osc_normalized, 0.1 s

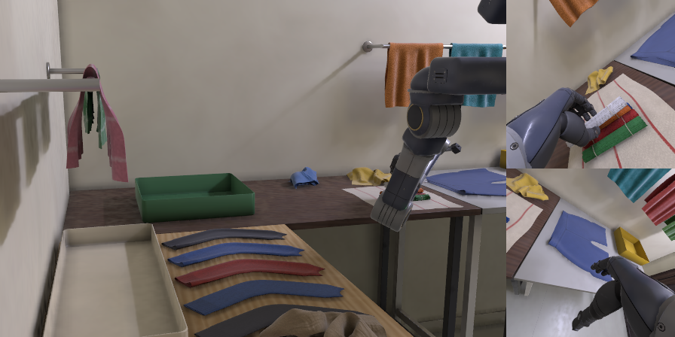R 346 -344 173, 0 0 -100, 95 -32 0, 96, tips 15 -12 123, 21 106 124, 4 106 125, -13 107 122, -28 104 102. L 540 3 72, 36 0 -93, -93 1 -36, 19, tips 15 -28 125, 22 -62 125, 3 -61 125, -12 -58 121, -28 -58 110. Base. Camera -1116 980 468, 95 -25 -19, -26 -97 0

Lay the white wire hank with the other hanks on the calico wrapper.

[0.000, 0.000, 0.000, 0.000, 0.000, 0.000, -1.00, 0.000, 0.000, 0.000, 0.000, 0.000, 0.000, 0.000, 0.000, 0.000, 0.000, 0.000, 0.000, 0.000, 0.000, 0.000, -0.005, -0.007, -0.006, -0.003, -0.006, 0.011, 0.92, 0.000, 0.000, 0.000, 0.000, 0.000, 0.000, 0.000, 0.000, 0.000, 0.000, 0.000, 0.000, 0.000, 0.000, 0.000, 0.000, 0.000, 0.000]
